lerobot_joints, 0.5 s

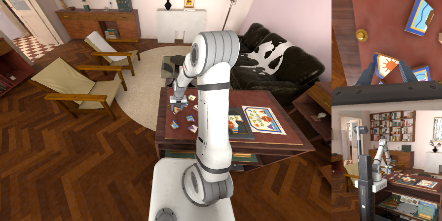R joints -12 32 115 0 33 6, 529 98 885, 1 0 -100, 10 -100 0, 57. Torso joints 505. Base. Head 3 52. Camera -1 154 1530, 62 3 -78, 5 -100 0
{"j1.pos": -11.8, "j2.pos": 31.6, "j3.pos": 114.8, "j4.pos": 0.0, "j5.pos": 33.2, "j6.pos": 6.2, "grip.pos": 52, "t1.pos": 505.0, "forward.pos": 0.0, "left.pos": 0.0, "turn_left.pos": 0.0, "pan.pos": 3.0, "tilt.pos": 51.6}

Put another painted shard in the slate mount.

{"j1.pos": 0.2, "j2.pos": 28.2, "j3.pos": 116.5, "j4.pos": 0.3, "j5.pos": 34.8, "j6.pos": 10.6, "grip.pos": 49, "t1.pos": 505.0, "forward.pos": -0.1, "left.pos": 0.0, "turn_left.pos": 0.0, "pan.pos": 3.0, "tilt.pos": 51.5}
